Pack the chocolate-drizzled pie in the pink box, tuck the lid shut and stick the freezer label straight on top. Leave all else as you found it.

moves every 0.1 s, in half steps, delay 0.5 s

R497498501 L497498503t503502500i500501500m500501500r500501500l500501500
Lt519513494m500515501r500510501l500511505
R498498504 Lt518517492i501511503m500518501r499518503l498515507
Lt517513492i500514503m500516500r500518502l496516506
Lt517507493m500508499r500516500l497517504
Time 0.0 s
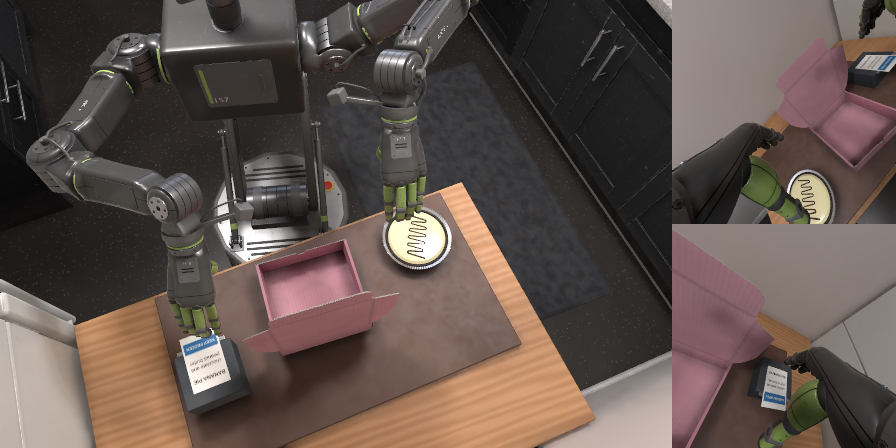C566 R440725315500600500508500400096t515488623i521606624m504606625r487607622l472604602e371699372 L521712364500600500491500600096t515512623i521394624m504394625r487393622l472396602e556670455

Lt516503494i500507500r500511499l498517503
Lt515501496i500505500r500508498l501516501
Lt515499495i500506500r500505498l503515500
Lt514501493i500506499l505515499
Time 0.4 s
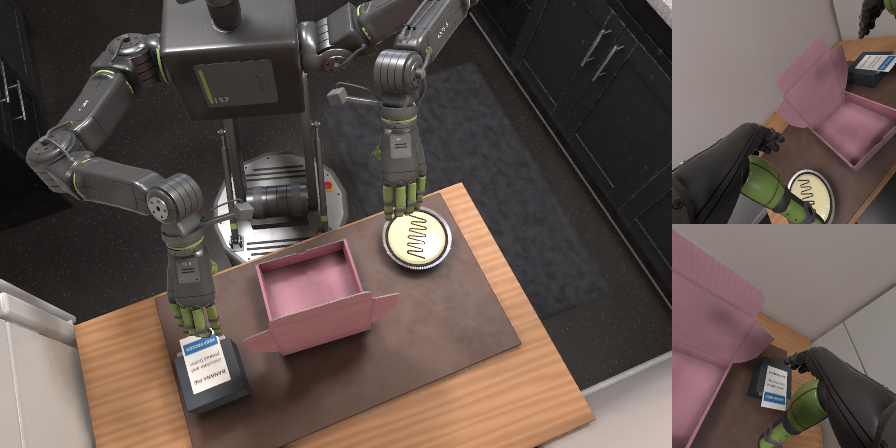C566 R440725315500600500508500400096t515488623i521606624m504606625r487607622l472604602e371699372 L520713364500600500491500600096t532525617i522401626m504409626r487407624l470408608e556670455

Lt518502489i500505499l505514497
Lt516499491i500505499l506514496
Lt514498492i500505499l506513495
Lt513498492l505513494
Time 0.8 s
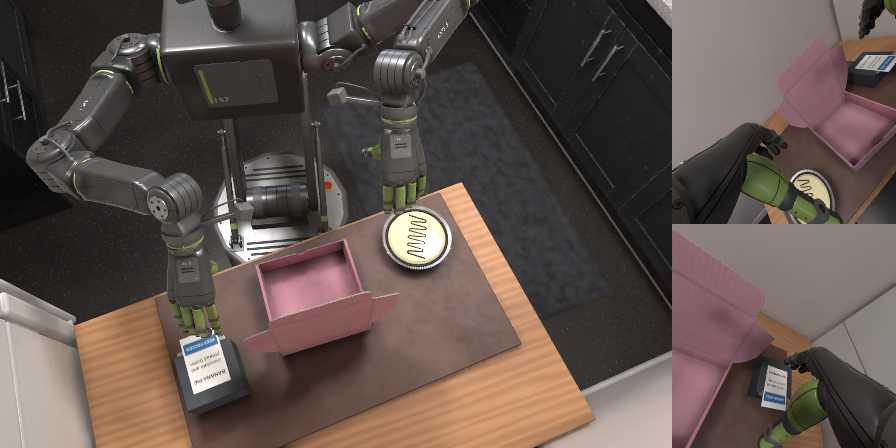C566 R440725315500600500508500400096t515488623i521606624m504606625r487607622l472604602e371699372 L520713364500600500491500600096t553525613i521412627m504414625r487421622l469429612e556670456

Ll505512493
Ll505512492
Ll504511491
L497494503l502508493
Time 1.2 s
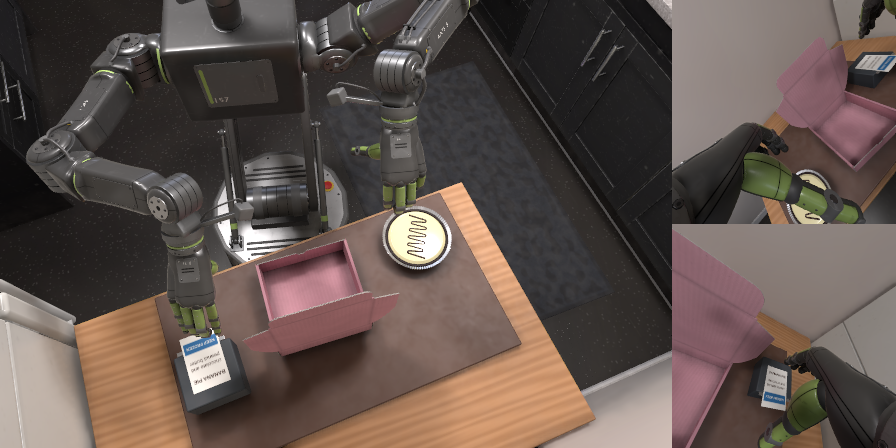C566 R440725315500600500508500400096t515488623i521606624m504606625r487607622l472604602e371699372 L520713364500600500491500600094t574526601i521420626m504414625r487423621l475448608e556670456

Ll502504494
L497496503l501502495
Ll501502496
Ll501502496
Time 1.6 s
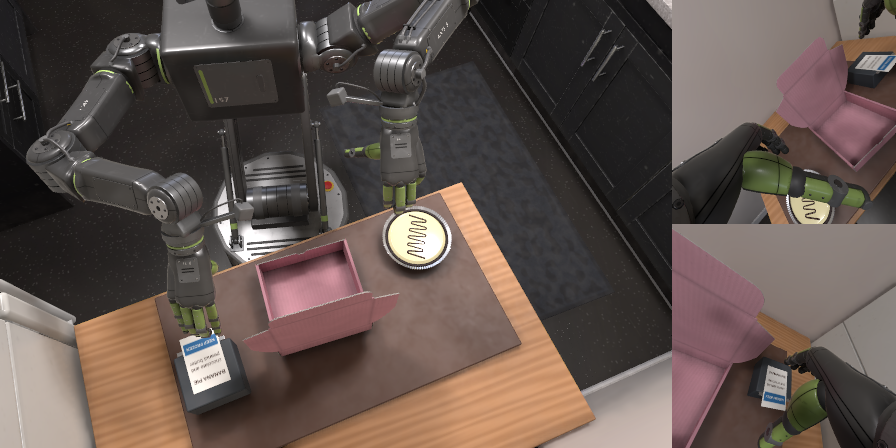C566 R440725315500600500508500400096t515488623i521606624m504606625r487607622l472604602e371699372 L520713364500600500491500600087t585520596i521423625m504414625r487423621l482464599e556670456

Ll500501496
Rr500498500 Ll500501496
Ri501500500m501500500r500475500l501490505 Ll500500496
Ri502500500m502500500r501445484l504460505 Ll500501496
Ri502500500r502442458l507438483 Ll500500496
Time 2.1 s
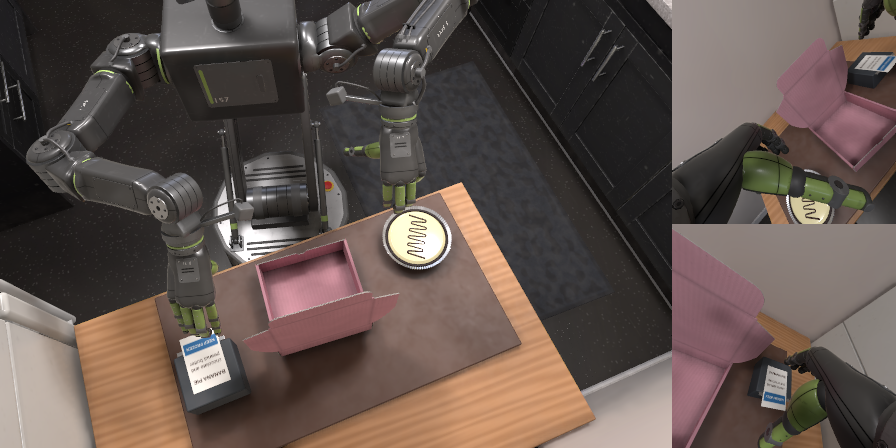C566 R440725315500600500508500400096t515488623i521606624m504606625r487607622l472604602e371699372 L520712365500600500491500600088t585521596i521423625m504414625r487423621l484472589e556669456

Rr502463447l506449456 Ll500500495
Rl503477457 Ll500500496
Rl500498477 Ll500500495
Rr500501497l500501494 Ll500500495
R497496501r500500498l501500498 L497496503l500500495
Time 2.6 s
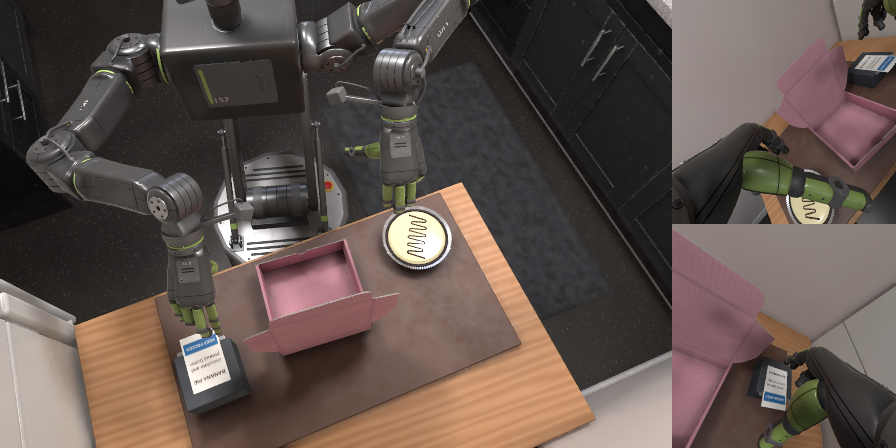C566 R440725315500600500508500400096t515488623i523605624m505606625r488563614l475576610e371699372 L520712365500600500491500600088t585522595i521423625m504414625r487423621l484473583e556669456

R497486501l501500498e500490500 L497486503l500499496e500488500
R498470504e500472500 L497470503l500499496e500472500
R498454504l500500498e502458501 L497454501l499499496e498460499
R497448501e504456502 L499446502l499499496e498456499
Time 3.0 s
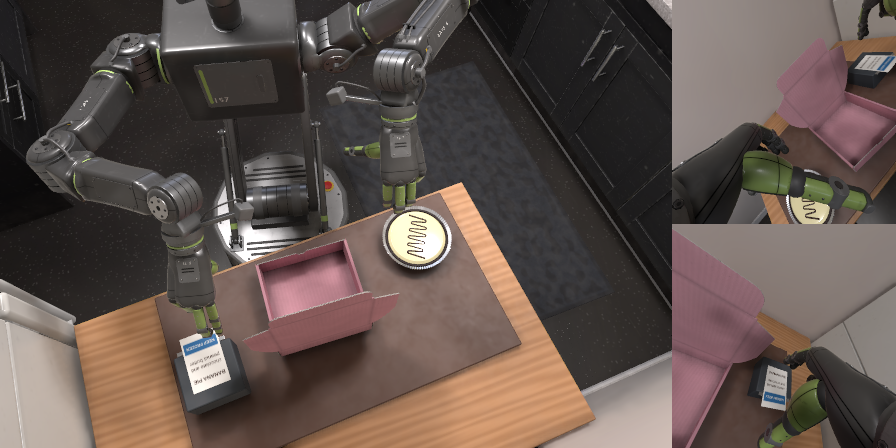C566 R440725315500600500508500400096t515488623i523606624m506606625r490540567l478538563e371699372 L520712365500600500491500600089t585522595i521423625m504414625r487423621l484473575e556669456

R497450501e503456499 L498448504l499499496e498456499
R497454501l500501499e500458500 L497454503l499498496e501456498
R497464503e498462499 L497466501l499498496e503460497
R497482503e496478498 L497482501l499498496e503474497
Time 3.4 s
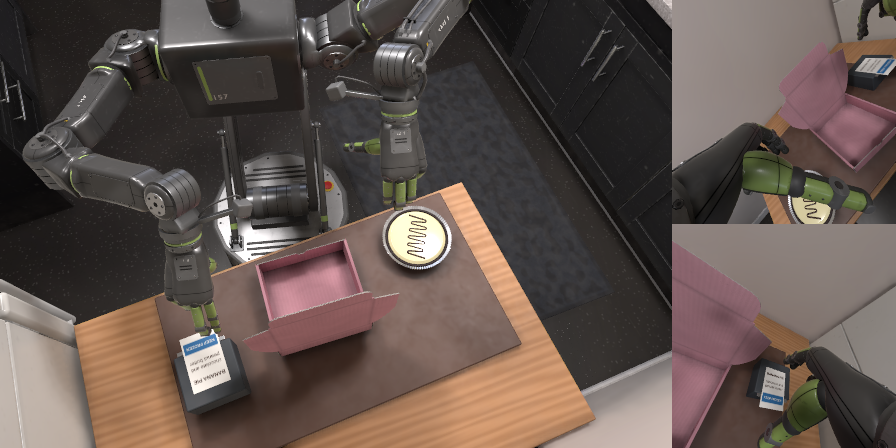C566 R440719315500600500508500400096t515488623i523606624m506606625r490540566l479538561e372694373 L520706365500600500491500600089t584522595i521423625m504414625r487423621l484472570e555664456

Ll499498496
Ll499498496
Ll499498497
Ll499497497
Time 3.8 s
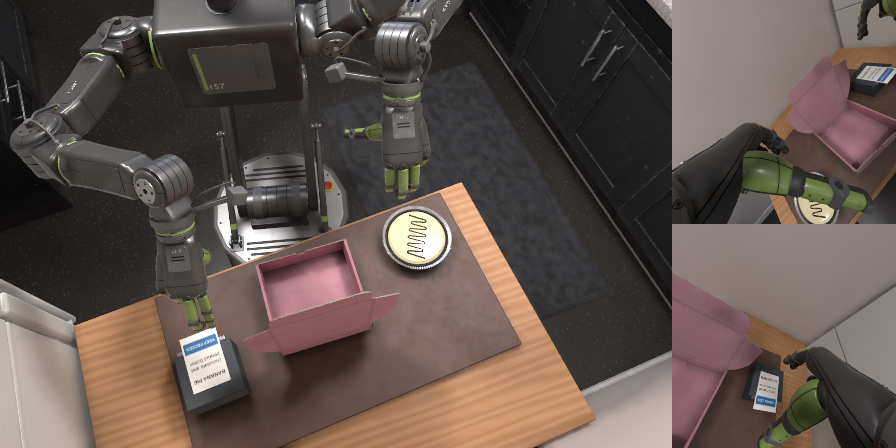C566 R440710315500600500508500400096t515488623i523606624m506606625r490540566l478539560e372686373 L520697365500600500491500600089t584523595i521423625m504414625r487423621l483470565e555657456

Ll499497497
Ll499497497 B499500508
Ll499497497 B498499523
B497498535
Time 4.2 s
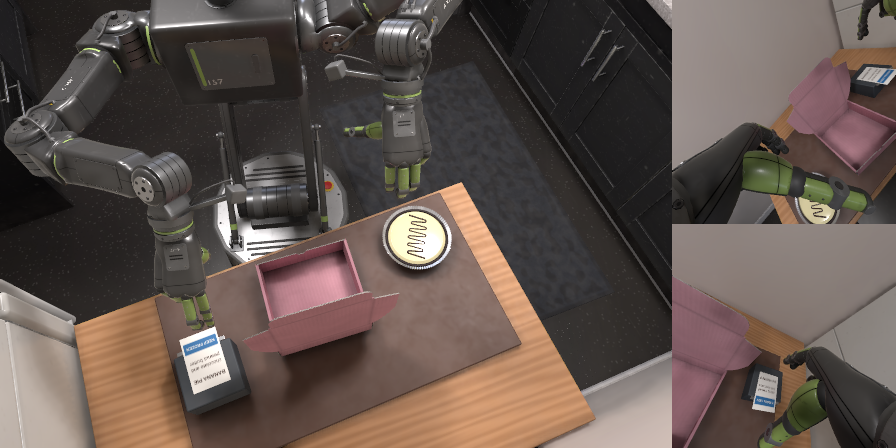C566 R440709315500600500508500400096t515488623i523606624m506606625r490540566l478539560e371683372 L520697365500600500491500600089t584523595i521423625m504414625r487423621l481467559e556654456

B497498534
B498499520
hold
hold
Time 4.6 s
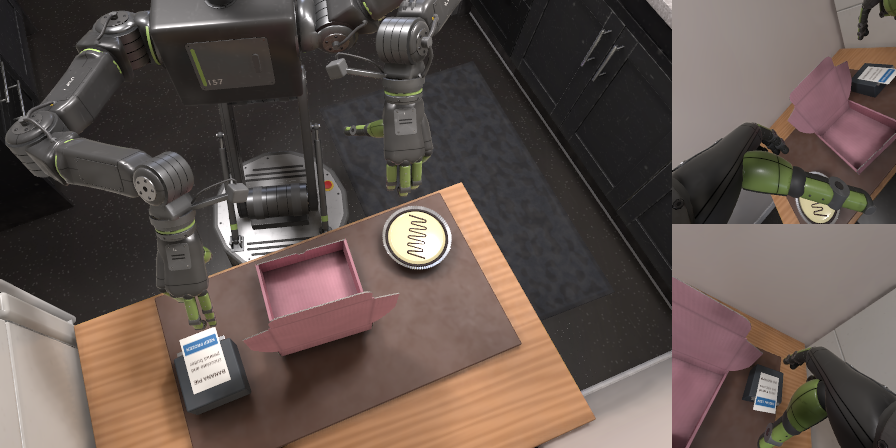C566 R442709315500600500510500400096t515488623i523606624m506606625r490540566l478539560e372683372 L522697366500600500490500599089t584523595i521423625m504414625r487423621l480463556e556654457

hold
hold
hold
hold
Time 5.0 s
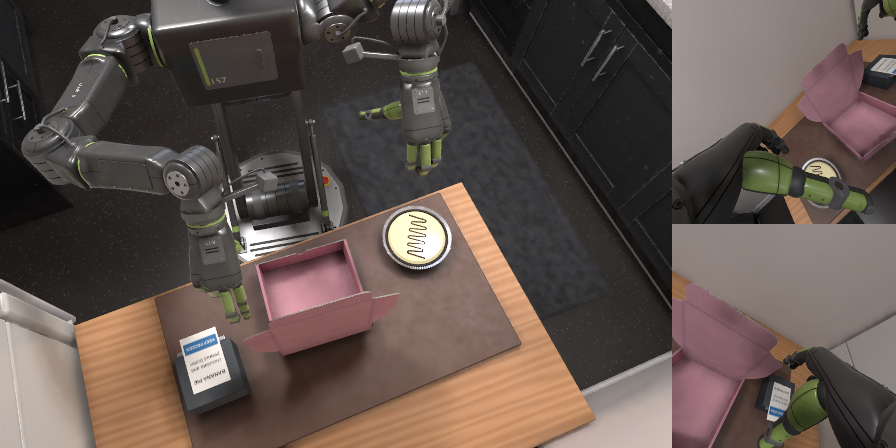C566 R454709318500600500518500402096t515488623i523606624m506606625r490540566l478539560e379683368 L529696375500600500482500598089t584523595i521423625m504414625r487423621l479462554e555654468

hold
hold
hold
hold
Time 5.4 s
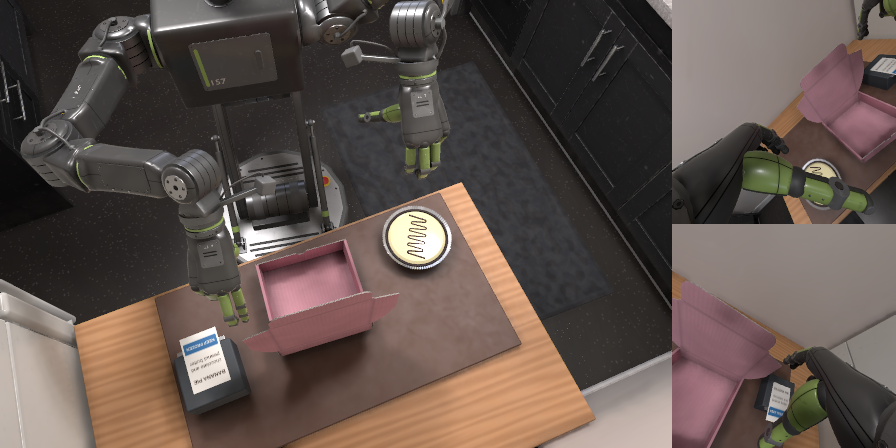C566 R453709317500600500518500402096t515488623i523606624m506606625r490540566l478539560e379683368 L528697373500600500482500598089t584523595i521423625m504414625r487423621l479462554e555654468

L509496504499496502500
L529494508497490503500
L555494513496480505500
L581498520494472508500
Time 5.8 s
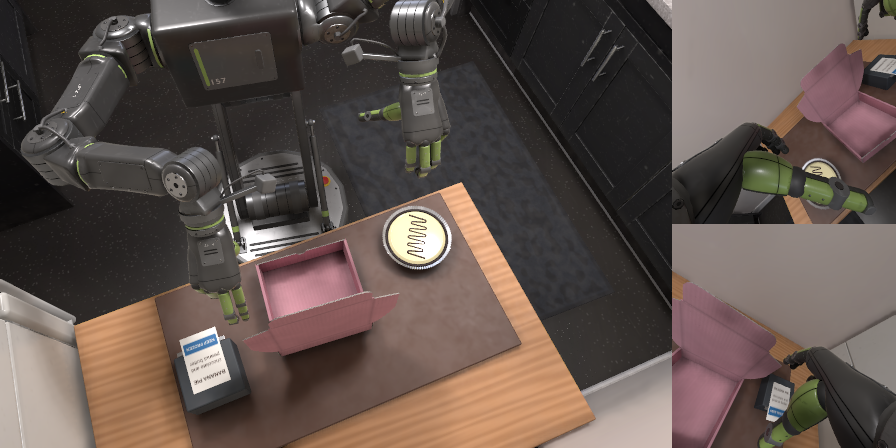C566 R453709317500600500518500402096t515488623i523606624m506606625r490540566l478539560e379683368 L528697374500600500482500598090t584523595i521423625m504414625r487423621l479462554e555654468

L598504526494466513500
L611516531495460515500
L614534535496458518500e530572535
L609552535500456520500e530580526
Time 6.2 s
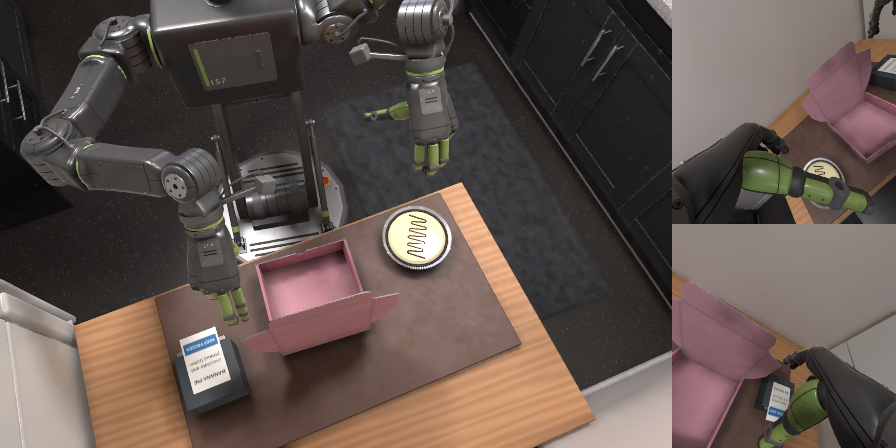C566 R453709317500600500518500402096t515488623i523606624m506606625r490540566l478539560e379683368 L535696375498600498474501597090t584523595i521423625m504414625r487423621l479462554e557657471

L598568530503458523500e531594514
L579584519505462524500e529600500
L556594507508468521500e523594482
L536594494511472520500e521588468
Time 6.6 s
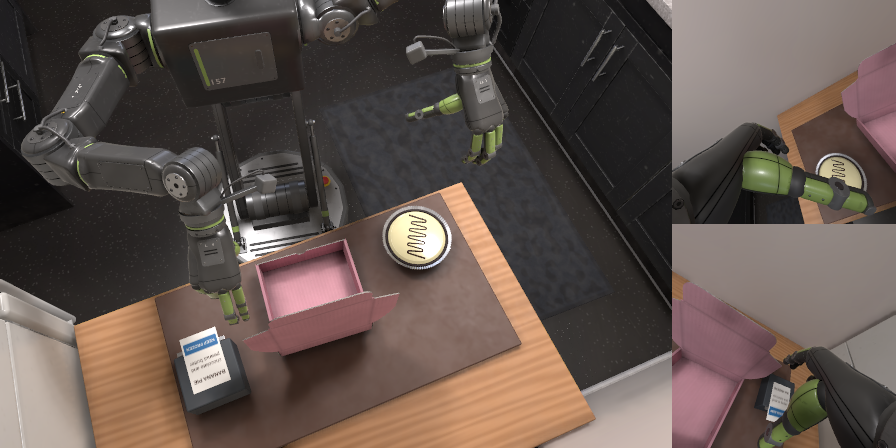C566 R453709317500600500518500402096t515488623i523606624m506606625r490540566l478539560e379683368 L555699380488599493451500587090t584523595i521423625m504414625r487423621l479462554e563667477

L514588482514478517500
L496580474514484513500e510574448
L489568471513488510500e506556448
L482550470511492505500e501540452
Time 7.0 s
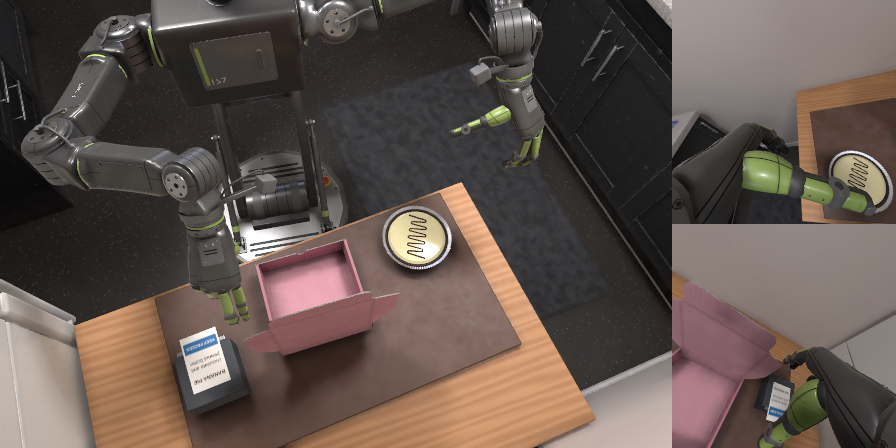C566 R453709317500600500518500402096t515488623i523606624m506606625r490540566l478539560e379683368 L574715384473596490429488570090t584523595i521423625m504414625r487423621l479462554e569687481

L481534474508496501500e499534458
L484522482506498501500e498520469
L490510489
hold
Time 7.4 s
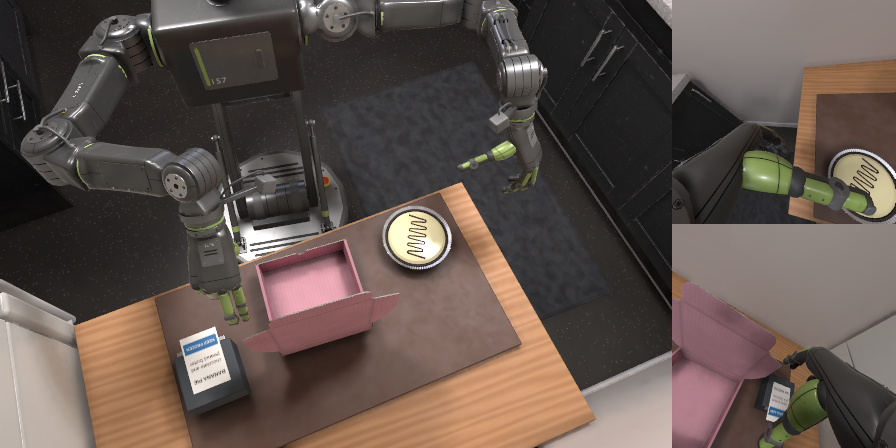C566 R453709317500600500518500402096t515488623i523606624m506606625r490540566l478539560e379683368 L576736379462592495422471556090t584523594i521423625m504414625r487423621l479462554e572707469

L497498501
hold
hold
R501502518
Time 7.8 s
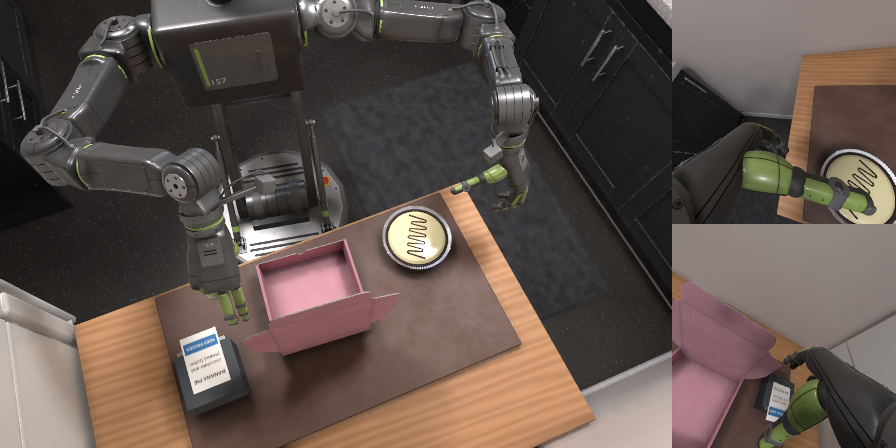C566 R453709317500600500518500402096t515488623i523606624m506606625r490540566l478539560e379683368 L573742374461592499421467552090t584523594i521423625m504414625r487423621l479462554e572712462

R504508535
R507516553
R510520568
R511522575
R512520573
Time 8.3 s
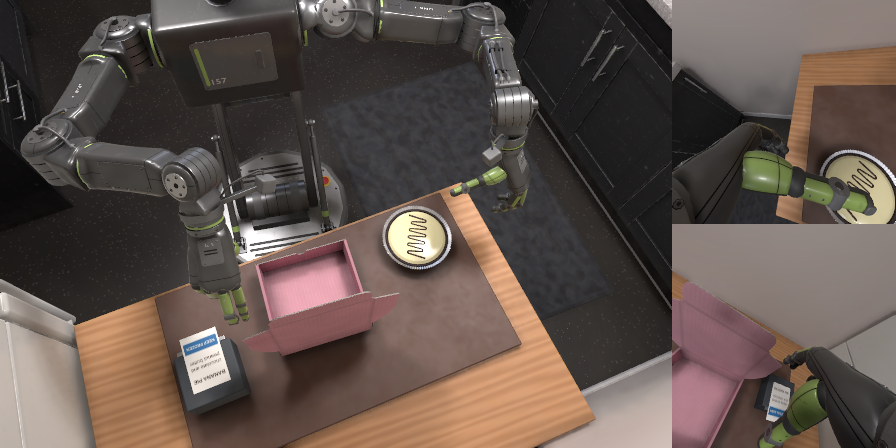C566 R453709317500600500518500402096t515488623i523606624m506606625r490540566l478539560e379683368 L573742374461592499421467553090t584523594i521423625m504414625r487423621l479462554e572712462

R509516559
R507512543
R503506523
hold
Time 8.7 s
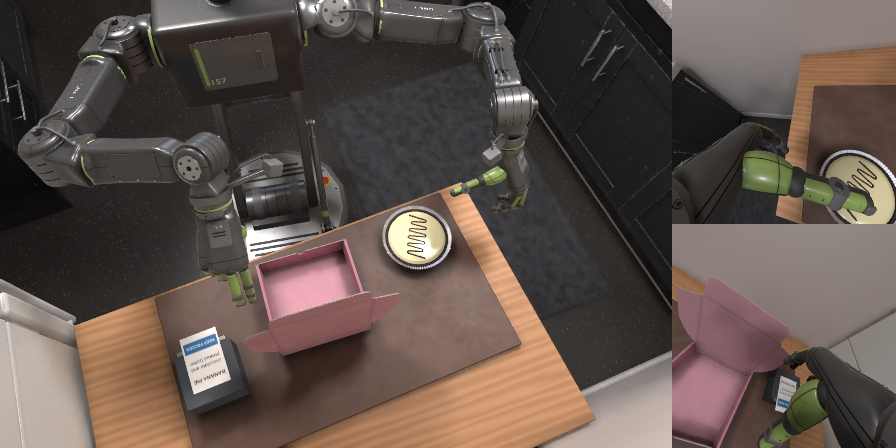C566 R455712327500600500518500402096t515488623i523606624m506606625r490540566l478539560e377684368 L573742374461592499421467553090t584523594i521423625m504414625r487423621l479462554e572712462

hold
hold
hold
R497496503
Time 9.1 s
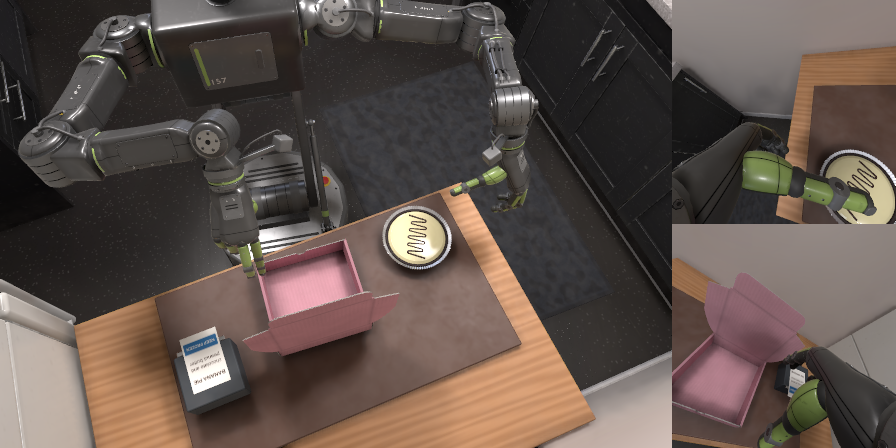C566 R458716340500600500518500402096t515488623i523606624m506606625r490540566l478539560e378685367 L573742374461592499421467553090t584523594i521423625m504414625r487423621l479462554e572712462

R496496505
hold
R495496502
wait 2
R499498502
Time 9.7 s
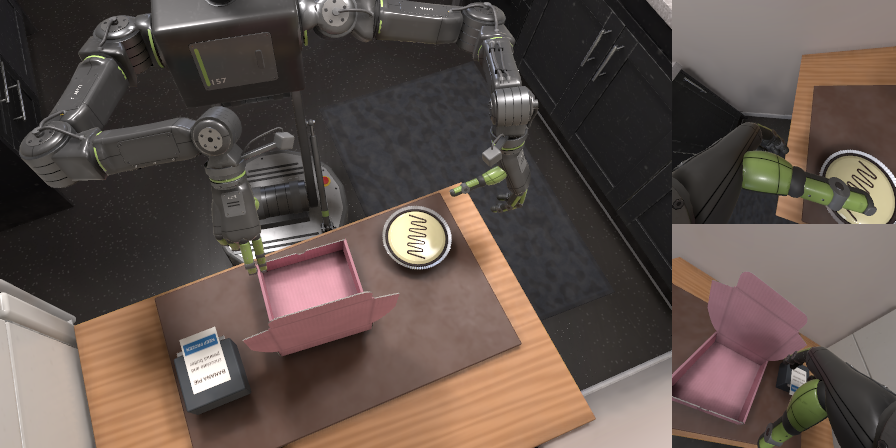C566 R458717341500600500518500402096t515488623i523606624m506606625r490540566l478539560e378685367 L573742374461592499421467553090t584523594i521423625m504414625r487423621l479462554e572712462

R502502505501500498500
R511510514508500492500
R525520528515498485500e508510497
R540528544524498480500e508510497
R552536560534500473500e511514496
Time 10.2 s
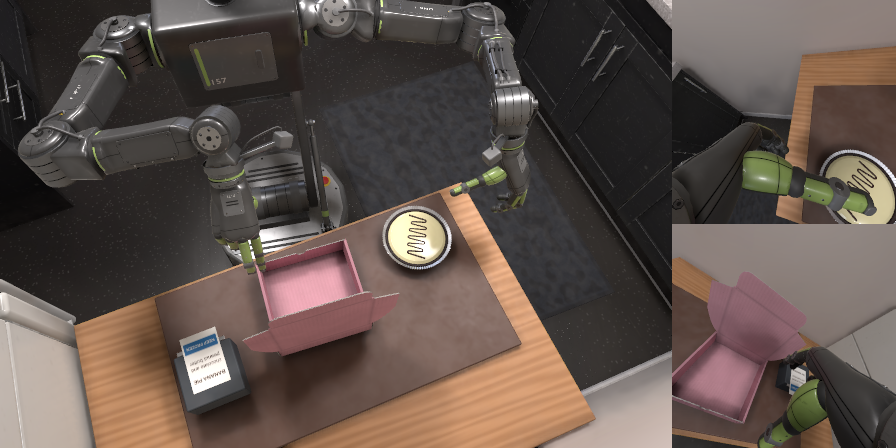C566 R458716341500600500518500402096t515488623i523606624m506606625r490540566l478539560e377685367 L573742374461592499421467553090t584523594i521423625m504414625r487423621l479462554e572712462

R560540577543502467500e511518496
R568536593556506461500e509524495
R572528608568512460500e511530494 L497496503
R572516619579520460500e511532494
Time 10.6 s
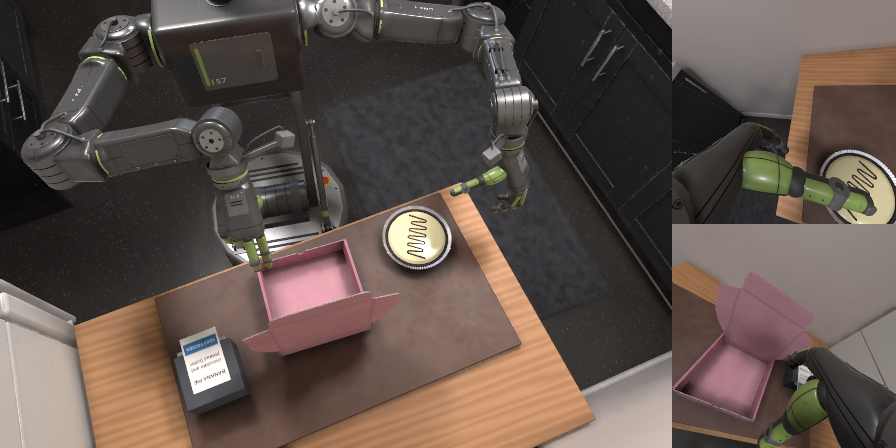C566 R462720345508599508519507402096t515488623i523606624m506606625r490540566l478539560e378686367 L573742374461592499421467553090t584523594i521423625m504414625r487423621l479462554e572712462

R570502625590526463500e513534495
R566484623601532468500e515536496
R562470613612538475500e517538496
R557458593619542483500e514544498
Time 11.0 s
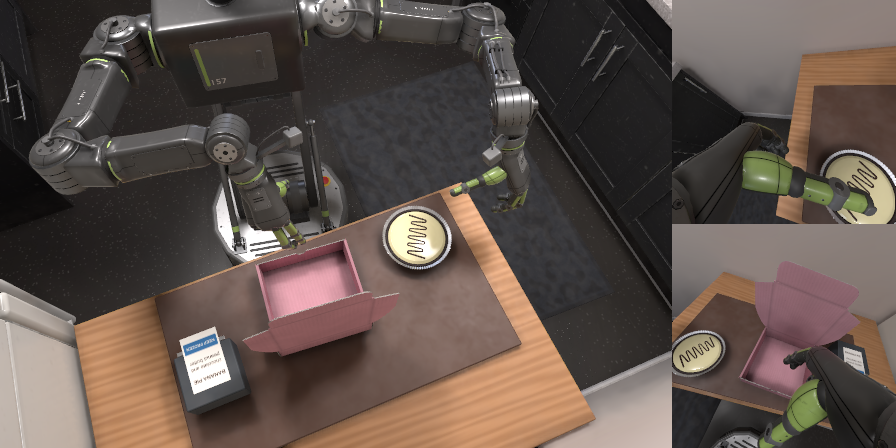C566 R478727364533585541521536409096t515488623i523606624m506606625r490540566l478539560e381691366 L573742374461592499421467553090t584524594i521423625m504414625r487423621l479462554e572712462

R551452568626546492500e514544498
R545454542628548502500e515544500
R540464518629546511500e519544502
R538478499629544515500e514542502
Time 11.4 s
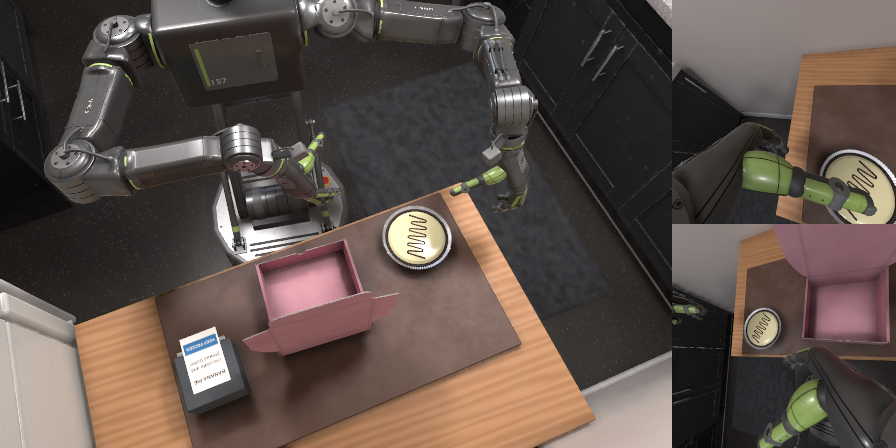C566 R493726388558540571521577440096t515488623i523606624m506606625r490540566l478539560e383697365 L573742374461592499421467553090t584524594i521423625m504414625r487423621l479462554e572712462

R531498483622544521500e514546504
R525518474616542525500e511542505
R518532473609538526500
R513546475598536526500
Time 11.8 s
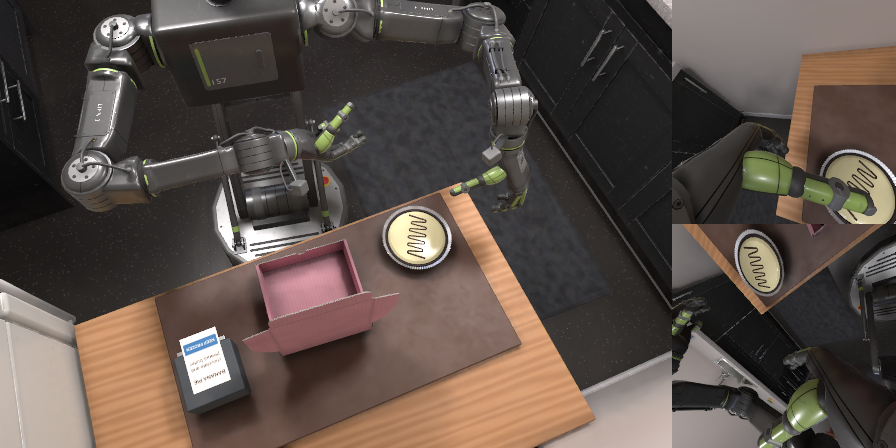C566 R506715403582474551520596518096t515488623i523606624m506606625r490540566l478539560e386705365 L573742374461592499421467553090t584524594i521423625m504414625r487423621l479462554e572712462

R507552479585532525500
R500552485573528523500
R498550490561524520500
R495542496547520517500
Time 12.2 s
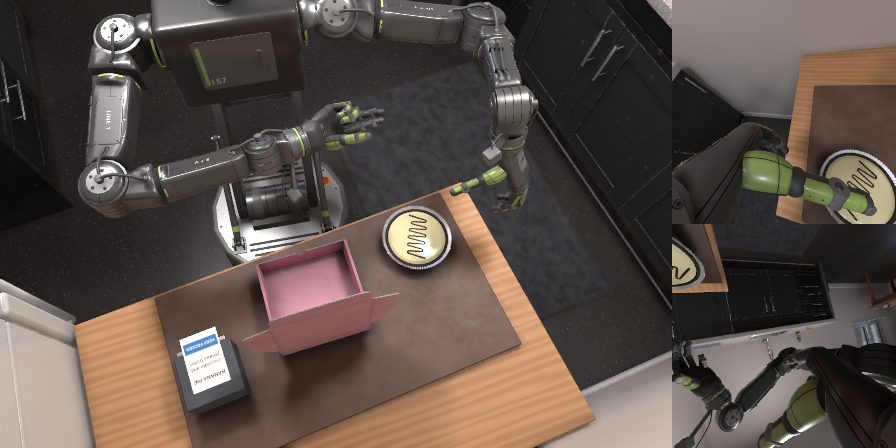C566 R514713397594467489527549583096t515488623i523606624m506606625r490540566l478539560e389713365 L573742374461592499421467553090t584524594i521423625m504414625r487423621l479462554e572712462

R495530498534514513500
R496516500519508506500
R497506501507504503500
hold
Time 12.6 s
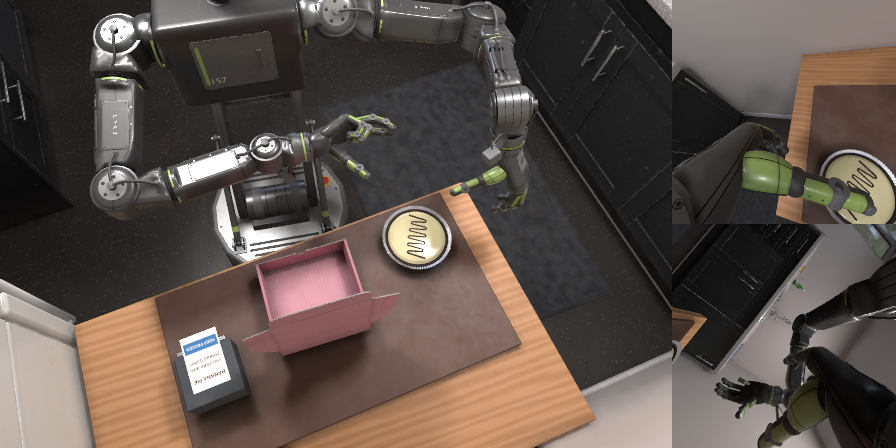C566 R516726391589505455545495589096t515488623i523606624m506606625r490540566l478539560e391720367 L573742374461592499421467553090t584524594i521423625m504414625r487423621l479462554e572712462

hold
hold
R497498501505502498500t500509501i500488501m500491500 L496500498
R499502497511504496500t500512501i500485501m500488500 L493502495501498498500
